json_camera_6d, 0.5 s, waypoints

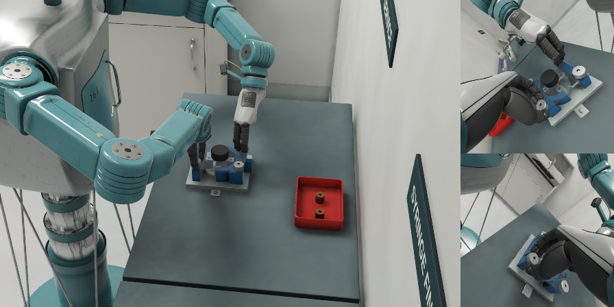R -82 17 1611, 1 80 60, 10 -60 80, 27, tips 15 26 124, 24 68 125, 6 68 125. L 33 -28 1671, 0 79 61, 17 -60 78, 25, tips 17 -27 124, 24 -66 125, 6 -67 125. Base. Camera 1062, 0 -80 -61
{"right": {"position": [-0.082, 0.017, 1.611], "rotation": [-0.995, -0.058, 0.086, 0.104, -0.597, 0.796], "gripper": 0.027, "thumb": [0.015, 0.026, 0.124], "index": [0.024, 0.068, 0.125], "middle": [0.006, 0.068, 0.125]}, "left": {"position": [0.033, -0.028, 1.671], "rotation": [-0.986, -0.105, 0.128, 0.166, -0.603, 0.781], "gripper": 0.025, "thumb": [0.017, -0.027, 0.124], "index": [0.024, -0.066, 0.125], "middle": [0.006, -0.067, 0.125]}, "base": [0.000, 0.000, 0.000]}

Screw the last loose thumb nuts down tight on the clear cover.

{"right": {"position": [-0.082, 0.016, 1.611], "rotation": [-0.715, 0.425, -0.556, -0.699, -0.430, 0.571], "gripper": 0.028, "thumb": [0.015, 0.025, 0.124], "index": [0.024, 0.068, 0.125], "middle": [0.007, 0.068, 0.125]}, "left": {"position": [0.031, -0.028, 1.671], "rotation": [-0.768, 0.389, -0.509, -0.640, -0.472, 0.606], "gripper": 0.027, "thumb": [0.016, -0.026, 0.124], "index": [0.024, -0.067, 0.125], "middle": [0.006, -0.068, 0.125]}, "base": [0.000, 0.000, 0.000]}
